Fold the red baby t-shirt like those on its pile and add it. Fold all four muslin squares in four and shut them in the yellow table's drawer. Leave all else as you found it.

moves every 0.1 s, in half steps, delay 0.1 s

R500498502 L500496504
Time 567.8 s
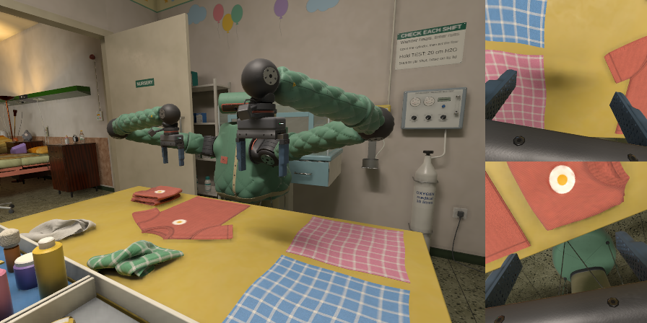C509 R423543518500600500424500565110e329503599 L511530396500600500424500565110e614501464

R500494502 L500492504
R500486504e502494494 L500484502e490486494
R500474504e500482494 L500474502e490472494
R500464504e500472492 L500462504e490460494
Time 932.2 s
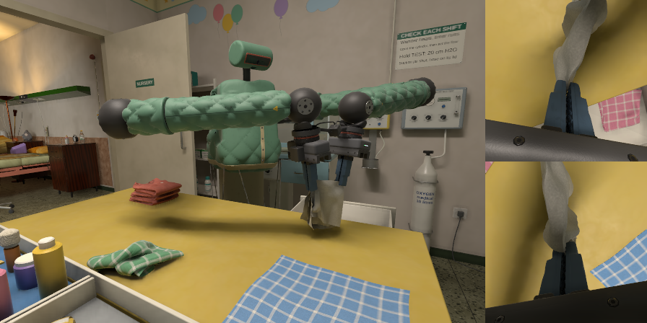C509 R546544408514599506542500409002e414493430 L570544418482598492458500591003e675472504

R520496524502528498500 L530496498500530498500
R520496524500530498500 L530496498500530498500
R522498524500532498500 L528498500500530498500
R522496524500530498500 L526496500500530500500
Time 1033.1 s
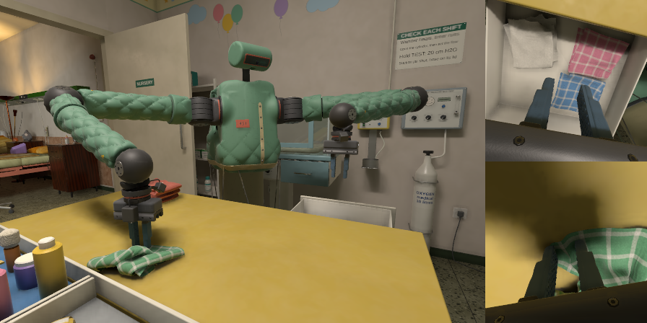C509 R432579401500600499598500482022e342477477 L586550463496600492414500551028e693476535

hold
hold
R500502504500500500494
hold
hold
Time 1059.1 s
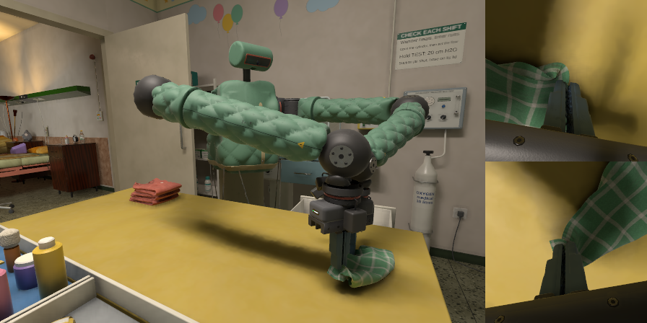C509 R545569358500600500594500533002e441479425 L564579388496600494550507586004e652490479

R498486500500492496500 L502462506496502502500
R498480502500490496500 L502448508496500502500e506482506
R498474502502488494500 L504442510496500502500
R500472502502488494500 L504440510496500502500
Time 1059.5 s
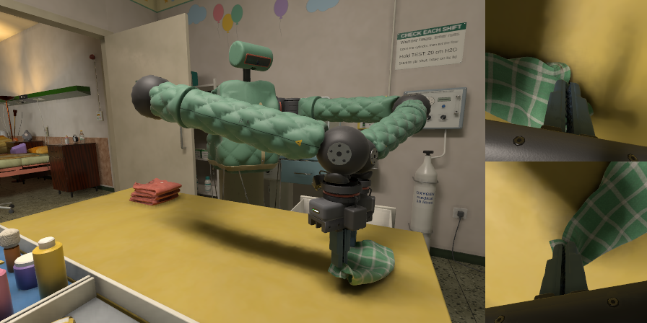C509 R545567358502600501592498539002e440478425 L565573389495600492551510586003e655488482

R502474502502488494500 L504450510
R508462500502488496500 L506444506498500502500
R510456502502488496500 L508444508
R512454506502488496500 L510446508498500500500e504480506
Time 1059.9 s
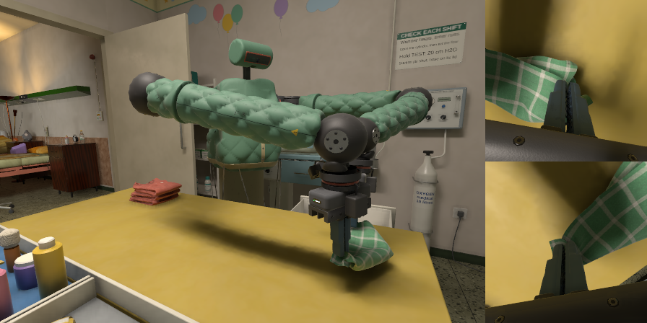C509 R545561358506600503588493546002e438477425 L566561391493599489550513585003e658482485

R512450508504488496500e522502500 L510444508e502478504
R512448508504490496500e526494500 L510446506498500500500e504488504
R514446504502492496500e526490498 L510454504e500490504
R512462506502492496500e528502498 L508466506
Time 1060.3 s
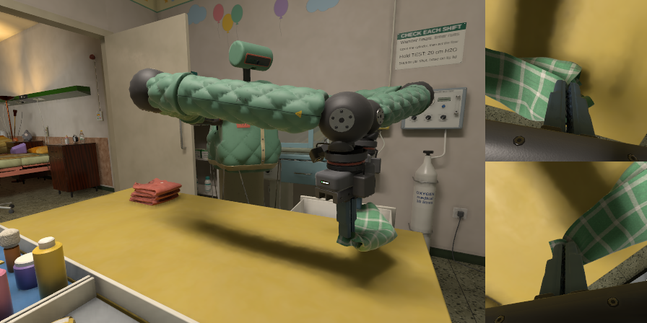C509 R548551358509599506584490553002e439474426 L569551392493599488550514585003e661477488

R508472504e526508498 L504474504
R504478502500496498500 L502480502
R500488502
hold
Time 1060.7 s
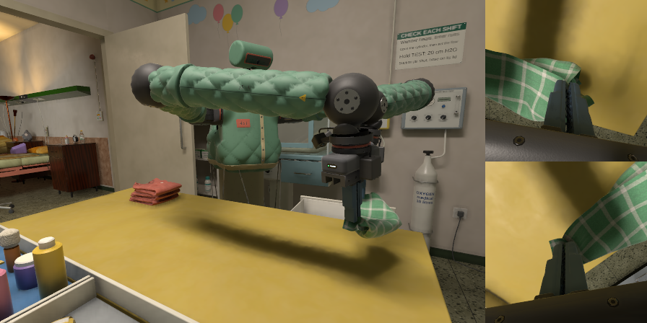C509 R551545359510599507581488557002e440472426 L570545392493599488550514585003e662474489

hold
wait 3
R496496502500500500528 L498494502
R496494502 L498490502
R498492502 L496490502
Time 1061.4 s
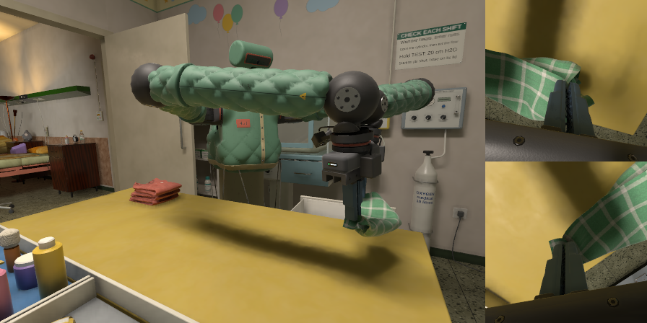C509 R551545359510599507581488557007e440471426 L570545392493599488550514585003e662474489

R498492504 L496492502
R498492504
R492486502500502500500 L498492502
R470466506502510500500 L500472504
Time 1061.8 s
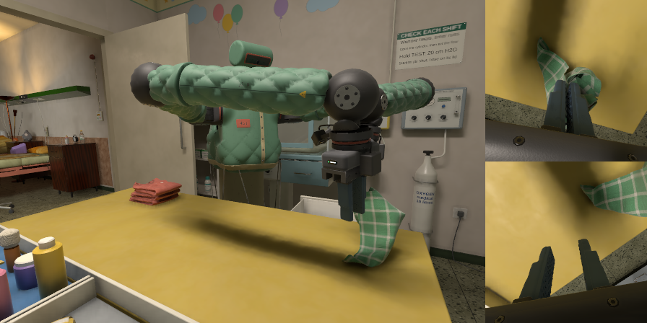C509 R551544359510599507581488557030e440471426 L570544392493599488550514585003e662474489

R446448511502520502500 L500452508
R440446517504528504500e466476506 L498444508
R452462523506532506500 L496448508
R462472522508532506500 L498454504502498498500
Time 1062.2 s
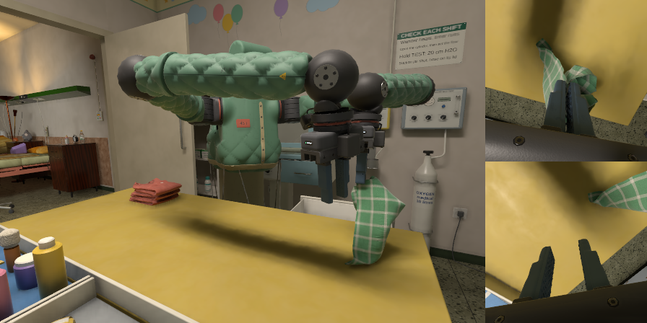C509 R541535362509599507589488544030e431466427 L570535393493599488550514585003e663471490

R468482518510532506500 L500464502504498498500e484486486
R468484516510532506500 L498466502504500498500
R468486516510532506500 L496464504
R470488518512532506500e500502500 L496466506502500498500
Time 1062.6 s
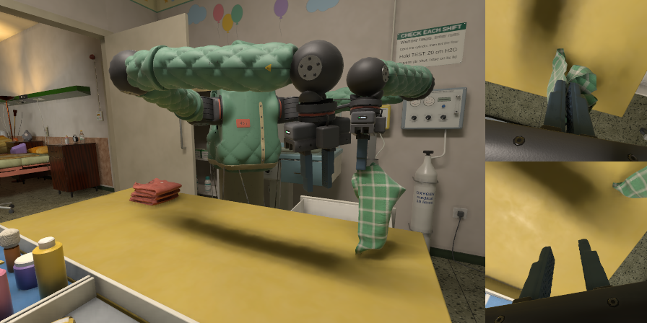C509 R535531365507599512597490520030e425462429 L570528394494599490550512586003e662466490

R472488518512532504500e498504500 L496466504502500498500
R472490518510532504500e494508500 L496466504
R474492516510532502500e492510500 L496466504502500498500
R474496516512532502500e492512500 L496466506
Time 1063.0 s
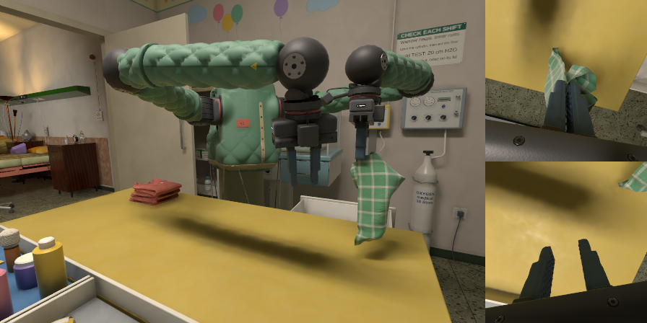C509 R529530369508598518600493496030e420461430 L570522394495599491550510586003e661463490

R474496518512532502500e490514500 L496466506502500500500
R476498522512532500500e488512500 L496466506502500500500
R478496524512532500500e484514502 L494464506502500498500
R478496524512532500500e482516502 L494464508502500498500
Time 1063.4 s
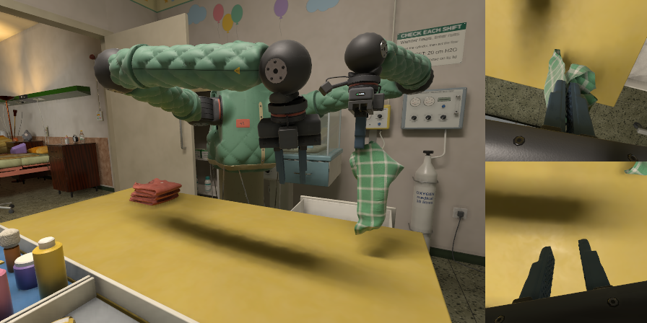C509 R524530372512596524596494472030e414460432 L569515395496600493550508586003e661460490

R480498528512532498500e480518502 L494466508
R482496528512532496500e476516504 L494466508
R484498530512532496500e478516504 L492468510502500500500
R486496530512532496500 L492468510
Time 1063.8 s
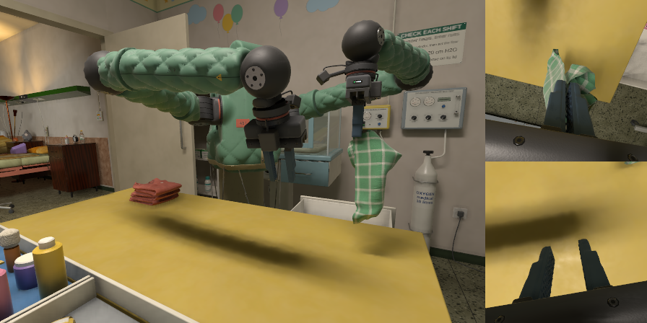C509 R520530378520594528587496450030e406461434 L568508396496600494550507586003e660457490

R486496532510532496500 L492470508502500498500
R488496532510532494500 L492470508
R490498532510532494500 L492468510
R492498532510530494500e474512510 L492470510e488492490
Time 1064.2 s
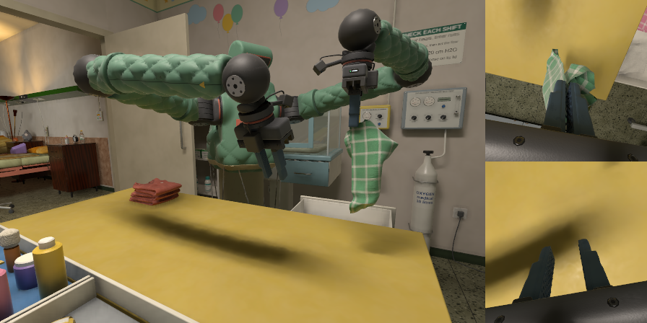C509 R518529384530591529573498431030e397462437 L567502398497600495550506586003e658454490

R494496534510532492500e470510512 L492470510e486488490
R496496534510532490500e466512514 L492470510502500500500
R496498532508532490500 L492472510
R500496530508532490500 L492474508502500498500
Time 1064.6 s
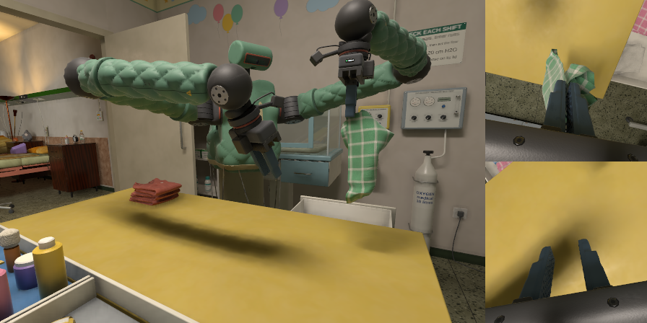C509 R517530390542586527554499416030e387463441 L565497399497600496550505586003e658450490

R502496528506532490500 L494476508
R502498528506532490500 L494476510
R504498528504532488500e474508514 L494476510
R506498526504532488500 L494478510502500500500
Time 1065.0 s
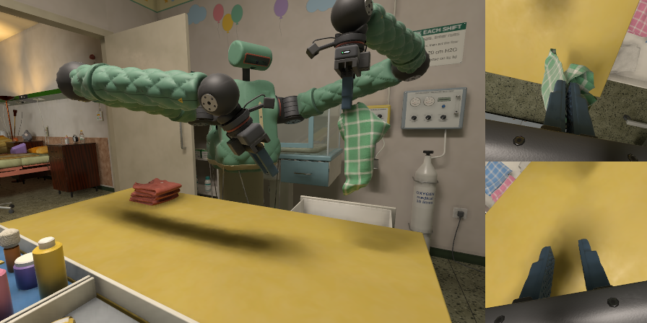C509 R517530396554582519533500406030e378465446 L563492401498600496550504586003e656448490

R506498526504532488500 L494478510
R506500526502532488500 L494480508
R508500528502532488500 L494478508
R510502530500532488500e490490510 L496478508
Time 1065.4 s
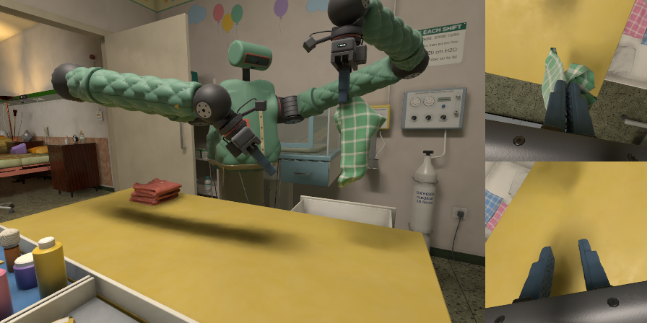C509 R518530401564576507510500401030e371464451 L561488402498600497550503586003e655446489

R512502530500532488500e490482510 L496478510502500498500
R510504530498532488500e496478508 L496480510
R510504530498532488500e504474504 L494482510
R512504528498530488500e512466500 L494484508
